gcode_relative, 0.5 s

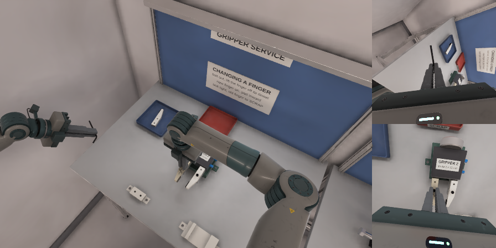R 599 -94 79, 0 0 -100, -38 -93 0, 8. L 630 278 135, 50 -50 -71, 50 -50 71, 5. Base. Camera 214 -200 906, 57 14 -81, 22 -97 -1

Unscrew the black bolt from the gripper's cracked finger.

T1 G91 G1 X-0.1 Y0.1 Z0.3 A0.0 B0.1 C59.8 S0.5
T2 G91 G1 X0.0 Y0.0 Z0.0 A0.0 B0.0 C0.0 S0.0
